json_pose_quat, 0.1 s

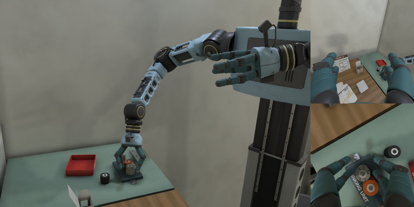R 367 -406 56, 33 24 -91, 58 -82 0, 50, tips 18 -34 131, 19 33 131, -19 33 131, -19 -34 131. L 439 -23 512, 54 -81 -22, -83 -56 3, 112, tips 19 66 131, 19 -66 131, -19 -66 131, -19 66 131. Camera 1020 293 620, -72 -63 -30, -67 74 4
{"right": {"position": [0.367, -0.406, 0.056], "rotation": [0.065, -0.932, -0.295, -0.199], "gripper": 0.050, "thumb": [0.018, -0.034, 0.131], "index": [0.019, 0.033, 0.131], "middle": [-0.019, 0.033, 0.131], "ring": [-0.019, -0.034, 0.131]}, "left": {"position": [0.439, -0.023, 0.512], "rotation": [0.303, 0.695, -0.359, 0.544], "gripper": 0.112, "thumb": [0.019, 0.066, 0.131], "index": [0.019, -0.066, 0.131], "middle": [-0.019, -0.066, 0.131], "ring": [-0.019, 0.066, 0.131]}}

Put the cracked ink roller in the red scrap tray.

{"right": {"position": [0.368, -0.406, 0.051], "rotation": [0.063, -0.932, -0.295, -0.199], "gripper": 0.051, "index": [0.019, 0.034, 0.131], "middle": [-0.019, 0.034, 0.131], "ring": [-0.019, -0.033, 0.131]}, "left": {"position": [0.440, -0.023, 0.512]}}
